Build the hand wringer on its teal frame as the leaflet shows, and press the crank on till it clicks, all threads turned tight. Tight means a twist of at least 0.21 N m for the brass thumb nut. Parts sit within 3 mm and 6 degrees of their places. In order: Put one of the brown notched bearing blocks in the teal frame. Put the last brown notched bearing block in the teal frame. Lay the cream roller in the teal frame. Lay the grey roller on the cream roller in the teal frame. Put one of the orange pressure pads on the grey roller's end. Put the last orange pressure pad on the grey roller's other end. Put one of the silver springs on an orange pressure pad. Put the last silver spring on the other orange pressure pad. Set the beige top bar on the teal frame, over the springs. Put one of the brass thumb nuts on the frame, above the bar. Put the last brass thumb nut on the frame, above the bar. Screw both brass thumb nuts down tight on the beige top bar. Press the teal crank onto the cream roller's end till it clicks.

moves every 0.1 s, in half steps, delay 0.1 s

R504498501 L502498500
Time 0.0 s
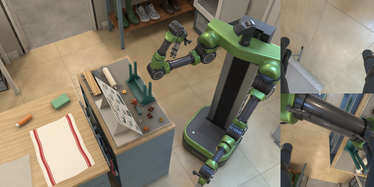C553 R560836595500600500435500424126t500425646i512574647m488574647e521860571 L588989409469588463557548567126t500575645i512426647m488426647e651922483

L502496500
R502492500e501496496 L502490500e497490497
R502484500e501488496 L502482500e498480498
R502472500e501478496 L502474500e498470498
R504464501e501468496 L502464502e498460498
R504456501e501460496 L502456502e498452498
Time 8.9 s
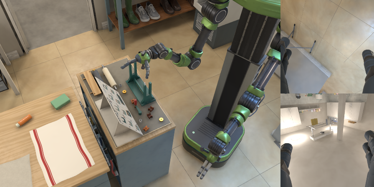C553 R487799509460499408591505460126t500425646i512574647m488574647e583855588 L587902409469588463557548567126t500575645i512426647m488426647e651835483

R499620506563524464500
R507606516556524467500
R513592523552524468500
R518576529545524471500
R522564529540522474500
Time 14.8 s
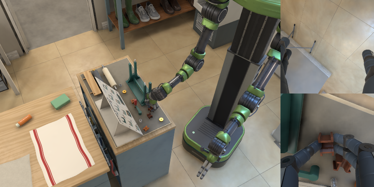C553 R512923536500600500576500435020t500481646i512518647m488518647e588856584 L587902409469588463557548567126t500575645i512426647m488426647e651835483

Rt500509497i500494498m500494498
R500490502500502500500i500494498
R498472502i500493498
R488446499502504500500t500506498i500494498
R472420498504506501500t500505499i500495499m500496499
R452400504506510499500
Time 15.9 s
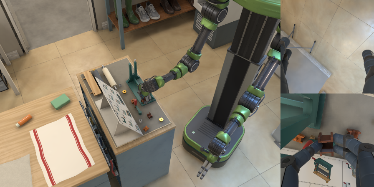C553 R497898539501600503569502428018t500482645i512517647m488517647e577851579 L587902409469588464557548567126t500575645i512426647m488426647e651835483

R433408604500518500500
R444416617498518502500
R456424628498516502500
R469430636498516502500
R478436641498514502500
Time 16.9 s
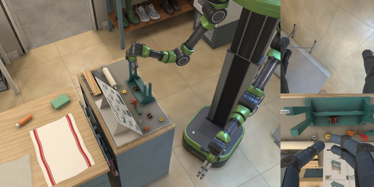C553 R480867589501600500551500414008t500487643i512513646m488513645e564849593 L587902409469588463557548567126t500575645i512426647m488426647e651835483

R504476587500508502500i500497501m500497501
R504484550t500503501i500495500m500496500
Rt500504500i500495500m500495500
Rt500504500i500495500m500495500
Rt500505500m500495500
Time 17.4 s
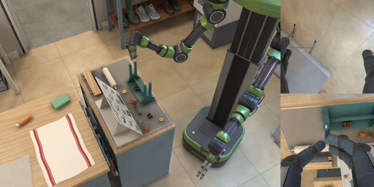C553 R479862606500600500546500411002t500489645i512508647m488509646e563849599 L587902409469588463557548567126t500575645i512426647m488426647e651835483

R506502491t500493500i500509500m500508500
R512514472t500483500i500519500m500518500
R519530449502500500500t500477500i500524500m500524500
R526550426503502503500i500518500
R531568413
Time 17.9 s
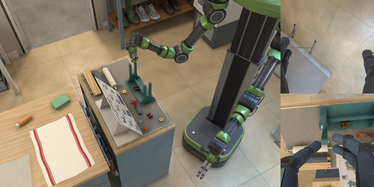C553 R480865603500600500546500411027t500477646i512521647m488521647e564849598 L587902409469588463557548567126t500575645i512426647m488426647e651835483

R529588412503502503500t500497500
R525602422
R517618438500502500500
R510626453
R503630468496502499500
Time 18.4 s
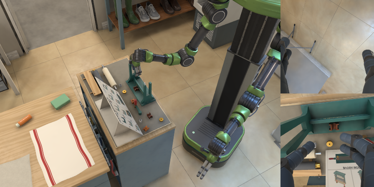C553 R485883586499600503545503411046t500468646i512531647m488531647e573853593 L587902409469588463557548567126t500575645i512426647m488426647e651835483

R499624477
R499608487496502499500
R499582494
R501548496
R502520498498500500500
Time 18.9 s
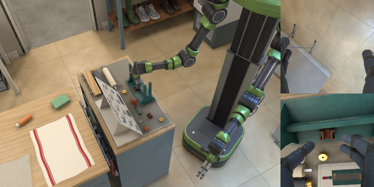C553 R485907581500600501544501410046t500468646i512531647m488531647e575854593 L587902409469588463557548567126t500575645i512426647m488426647e651835483

R502504500
hold
hold
R502510500
R500524498500498500500
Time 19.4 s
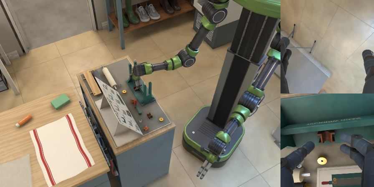C553 R485910581500600500544500410046t500468646i512531647m488531647e575853593 L587902409469588463557548567126t500575645i512426647m488426647e651835483

R500538498
R500544498
R502542500
R502534500
R502520500
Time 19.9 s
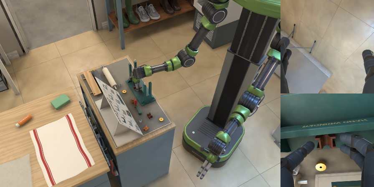C553 R484917581501600500545500410046t500468646i512531647m488531647e574853592 L587902409469588463557548567126t500575645i512426647m488426647e651835483

hold
hold
Rt500504500i500496500m500496500
Rt500505500i500495500m500495500
Rt500505500i500495500m500495500
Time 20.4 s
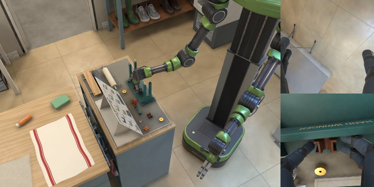C553 R484920581500600500545500410044t500469646i512530647m488530647e574853592 L587902409469588463557548567126t500575645i512426647m488426647e651835483

Rt500505500i500495500m500495500
Rt500505500i500495500m500495500
Rt500505500i500495500m500495500
Rt500505500i500495500m500495500
Rt500502500i500499500m500499500
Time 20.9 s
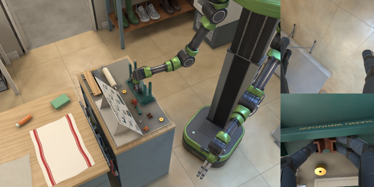C553 R484920581500600500545500410029t500476646i512523647m488523647e574853592 L587902409469588463557548567126t500575645i512426647m488426647e651835483

Rt500505498i500497499m500497499
Rt500508497i500494498m500494498
R502496500t500509497i500493498m500493498
R502482502500498500500i500492498m500492498
R497464503500496498500
R481442510503494497500
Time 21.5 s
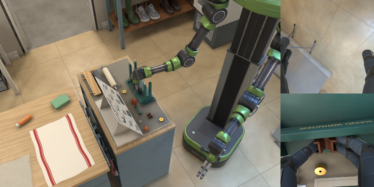C553 R484920581501600500545500411028t500478645i512522647m488522647e574853592 L587902409469588463557548567126t500575645i512426647m488426647e651835483

R461428520503490495500
R437420538506488491500
R419424554506484489500
R409432572506482489500
R407444589504478491500
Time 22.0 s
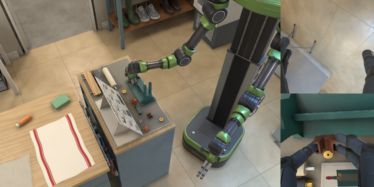C553 R475906586505600503551500414027t500478645i512522647m488522647e565849592 L587902409469588463557548567126t500575645i512426647m488426647e651835483

R414462604501478494500
R426480617498476498500
R446500628498474500500
R465516634497474503500
R487530638495474505500
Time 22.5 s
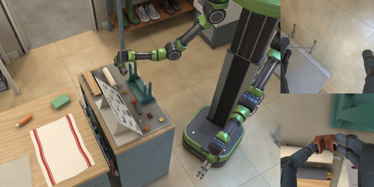C553 R458900607510599505564498423027t500478645i512522647m488522647e551840599 L587902409469588463557548567126t500575645i512426647m488426647e651835483

R503538640494472507500
R518546637494472509500
R525548630494472511500
R527544612494476511500
R526538589496480509500
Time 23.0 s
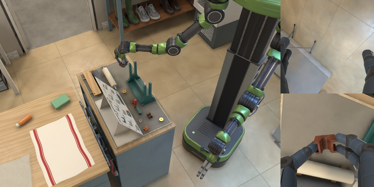C553 R457908635505600502578497438027t500478645i512522647m488522647e554843611 L587902409469588463557548567126t500575645i512426647m488426647e651835483

R518524557
hold
hold
hold
hold
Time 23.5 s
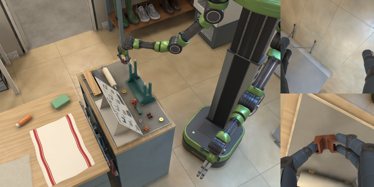C553 R460913647501600500583499445027t500478645i512522647m488522647e558845616 L587902409469588463557548567126t500575645i512426647m488426647e651835483

hold
hold
hold
R504496499
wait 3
R502512498
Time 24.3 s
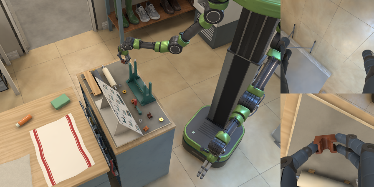C553 R460913647501600501583500445027t500478645i512522647m488522647e558845616 L587902409469588463557548567126t500575645i512426647m488426647e651835483

R502526500
R502540500
R502544500500500502500
R504538501
R504528499
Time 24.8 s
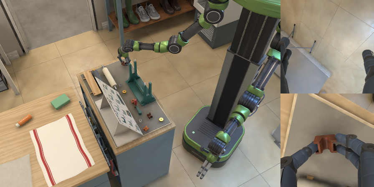C553 R460920647501600500583500445027t500478645i512522647m488522647e557844617 L587902409469588463557548567126t500575645i512426647m488426647e651835483

R504516501
hold
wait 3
Rt500504499i500496499m500496499
Rt500501500i500499500m500499500
Rt500499500i500502500m500502500
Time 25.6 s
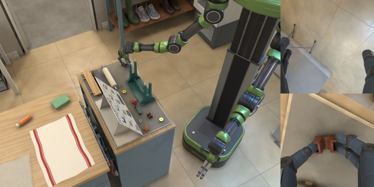C553 R460923647500600500583500445028t500477645i512522647m488522647e556843617 L587902409469588463557548567126t500575645i512426647m488426647e651835483

Rt500497500i500503500m500503500
Rt500496500i500504500m500504500
Rt500492500i500508500m500507500
Rt500490500i500510500m500510500
hold
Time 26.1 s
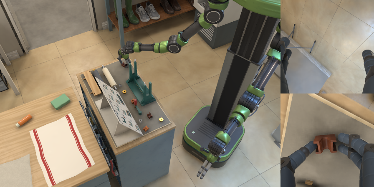C553 R460923647500600500583500445041t500470646i512529647m488528647e556843617 L587902409469588463557548567126t500575645i512426647m488426647e651835483

hold
hold
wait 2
R502488498
R502474498
R502454498
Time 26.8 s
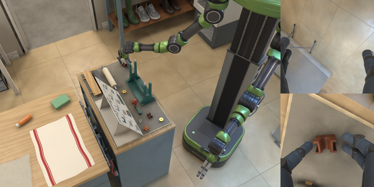C553 R460923647500600500583500445053t500464645i512535647m488535647e556843617 L587902409469588463557548567126t500575645i512426647m488426647e651835483

R504438501
R504432501496506499500
R504436501492518500500
R504450501485534501500t500505500i500494500m500495500
R503468503480552500500
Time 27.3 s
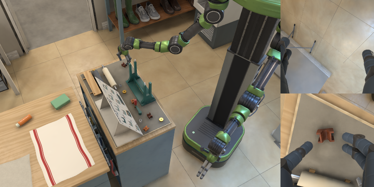C553 R460912646500600499581499442053t500464645i512535647m488535647e558845617 L587902409469588463557548567126t500575645i512426647m488426647e651835483

R503482505473566500500t500505500i500494500m500494500
R505490505469574500500i500497499m500497499
R507496504469578500500t500506499i500495499m500495499
R505494503469580500500t500501500i500499500m500499500
R506496501469580500500
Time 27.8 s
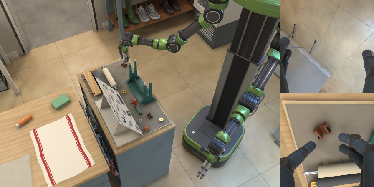C553 R461908647495598481549486414040t500471645i512528646m488528646e555842619 L587902409469588463557548567126t500575645i512426647m488426647e651835483

R506496501469580500500
R506498501469580500500
R506498501469580500500
R506498501469580500500
R506498501470580498500
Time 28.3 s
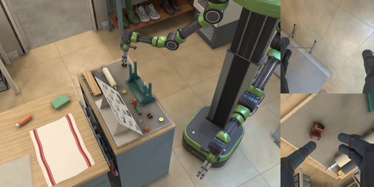C553 R461908646480592467495465406040t500471645i512527647m488528647e553840622 L587902409469588463557548567126t500575645i512426647m488426647e651835483

R506498499470580498500
R504498499470580498500
R504500499470580498500
R504500499470580498500
R506500499468580497500
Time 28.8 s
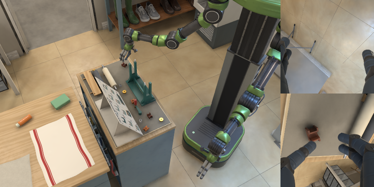C553 R461908646461585465447448433040t500471646i512527647m488528647e554840624 L587902409469588463557548567126t500575645i512426647m488426647e651835483

R504498499468580497500
R504498501468580497500
R502498498470580498500
R504500499470580496500
R505502497470580496500
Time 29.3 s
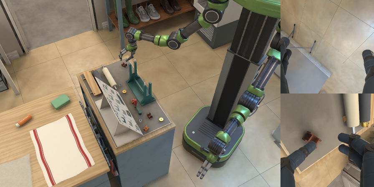C553 R460908646444579474422440485040t500471646i512527647m488528647e557842625 L587902409469588463557548567126t500575645i512426647m488426647e651835483

R502500498468580495500
R502502498468580495500
R502502498468580495500
R502502498468580495500
R504504499468580495500
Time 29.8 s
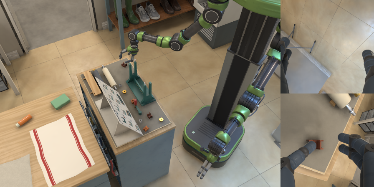C553 R460908646437577492428445543040t500471646i512527647m488528647e562845624 L587902409469588463557548567126t500575645i512426647m488426647e651835483

R502504498468580495500
R502504498468580495500
R502504498468580495500
R502504500468580495500
R502506498468578495500
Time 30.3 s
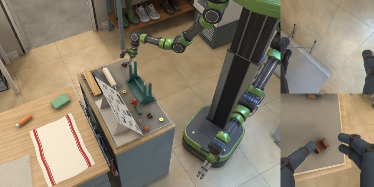C553 R460910646441580510464462586040t500471646i512527647m488528647e566848622 L587902409469588463557548567126t500575645i512426647m488426647e651835483

R502506498468578495500
R500506498466578497500
R502506500466580497500
R502508500466578497500
R502506500470572496500
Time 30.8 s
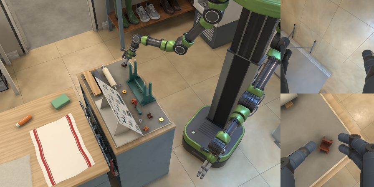C553 R460912646453586521517485597040t500471646i512527647m488528647e569850620 L587902409469588463557548567126t500575645i512426647m488426647e651835483

R502504500474562496500
R502502500482546498500
hold
hold
hold
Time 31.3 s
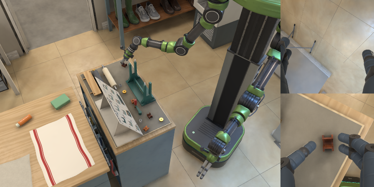C553 R460913647465591523554499584040t500471646i512527647m488528647e570851618 L587902409469588463557548567126t500575645i512426647m488426647e651835483

R504496501500500500500
hold
hold
R502510500
R502524500
R502536500
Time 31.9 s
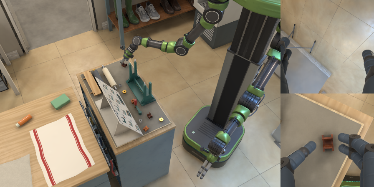C553 R460913647465591523555500583040t500471646i512527647m488528647e570851618 L587902409469588463557548567126t500575645i512426647m488426647e651835483

R504542501
R504540499
R504532501t500504500i500495500m500495500
R502520500t500505500
Rt500505500i500494500m500495500
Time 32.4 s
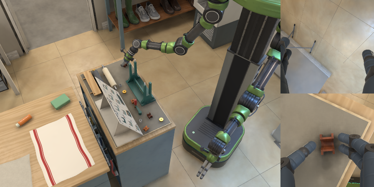C553 R460921647465591523555500583038t500472646i512527647m488527647e569850619 L587902409469588463557548567126t500575645i512426647m488426647e651835483

Rt500505500i500494500m500495500
R504498499t500505500i500494500m500495500
Rt500505500i500494500m500495500
Rt500505500i500494500m500495500
Rt500502500i500494500m500495500
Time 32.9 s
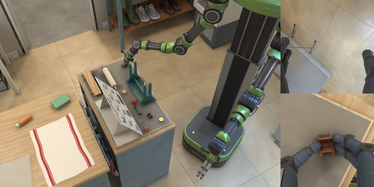C553 R460923647465591523555500583022t500480646i512518647m488519647e568850619 L587902409469588463557548567126t500575645i512426647m488426647e651835483

Ri500498499m500498499
Rt500505498i500496498m500497498
Rt500509497i500494497m500495498
Rt500510496i500493497m500494498
R502496500t500509497
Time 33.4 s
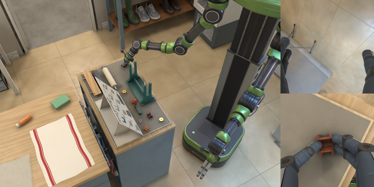C553 R460923647465591523555500583018t500482645i512516647m488517646e568850619 L587902409469588463557548567126t500575645i512426647m488426647e651835483

R502480498500498500500m500494498
R503458497500496500500i500493498
R507430485500490500500
R510406473500486500500
R516388454500480500500
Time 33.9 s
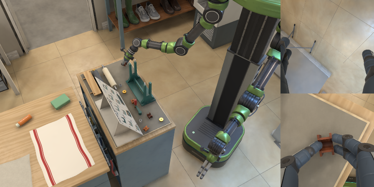C553 R461916645464591522552500585017t500482645i512516647m488517646e570851619 L587902409469588463557548567126t500575645i512426647m488426647e651835483

R521378439498476500500
R524374427498472500500
R527374420498468498500
R529376414500468498500
R531378411500466500500
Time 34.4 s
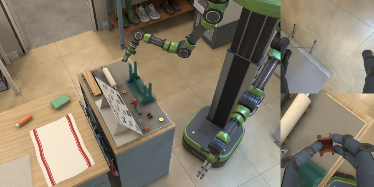C553 R464891632461591515536500593017t500482645i512516647m488517646e574853615 L587902409469588463557548567126t500575645i512426647m488426647e651835483

R537386406498466500500
R542394401498466500500
R548406392498464500500
R553420385500464500500
R563436378500462500500
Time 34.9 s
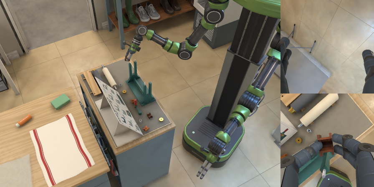C553 R472869611458591505512500599017t500482645i512516647m488517646e575854611 L587902409469588463557548567126t500575645i512426647m488426647e651835483

R570452376500462500500
R576466373498462500500
R580478374498462500500
R584486375498462500500
R586492375498462500500
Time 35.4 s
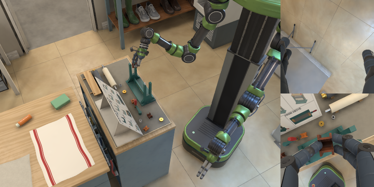C553 R486861585458591494486500599017t500482645i512516647m488517646e580856605 L587902409469588463557548567126t500575645i512426647m488426647e651835483

R586498377498462500500
R585504381500462500500
R576508396500464500500
R561508415500468500500
R540504447
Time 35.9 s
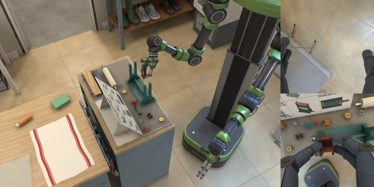C553 R503862561461591484460499592017t500482645i512516647m488517646e588858600 L587902409469588463557548567126t500575645i512426647m488426647e651835483

R522502474498488500500
hold
hold
hold
hold
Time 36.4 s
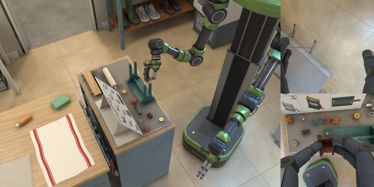C553 R506862555462591481454500589017t500482645i512516647m488517646e590859599 L587902409469588463557548567126t500575645i512426647m488426647e651835483

hold
R502498502
R500500502
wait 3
R502508502498506500500t500506498
R502522502498510500500t500505499i500494498m500495499
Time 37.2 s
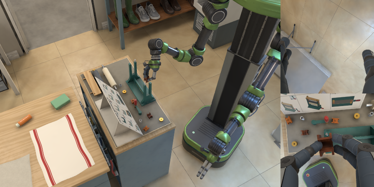C553 R506862556463591480454500589017t500482645i512516647m488517646e590858599 L587902409469588463557548567126t500575645i512426647m488426647e651835483

R503540503498510500500t500504499i500495498m500496499
R503554503498508502500t500504499
R503568503497506503500t500504499i500496499m500497499
R503578503497504505500t500503499
R503588503493502513500i500497499
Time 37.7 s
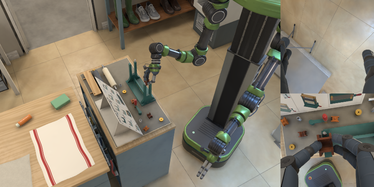C553 R506873556461590481459501591018t500481645i512516647m488517646e596860601 L587902409469588463557548567126t500575645i512426647m488426647e651835483

R505592503490500520500
R505594503486500526500m500498499
R505592503486500528500
R505586503489500522500
R505576503493500515500
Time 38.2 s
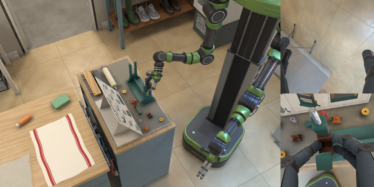C553 R506891556449582475459503591018t500481645i512516647m488517646e610860604 L588902409469588463557548567126t500575645i512426647m488426647e651835483

R503560503496500509500
R504544501
R502526500
hold
hold
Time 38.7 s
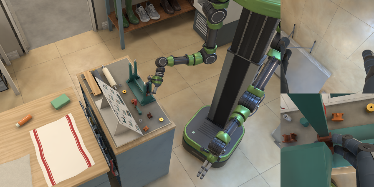C553 R506902556444578473459503591018t500481645i512516647m488517646e615860605 L587902409469588463557548567126t500575645i512426647m488426647e651835483

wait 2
Rt500501500i500498500m500499500
Rt500499500i500499500m500499500
Rt500498500i500502500m500502500
Rt500497500i500503500m500503500
Rt500496500i500504500m500504500
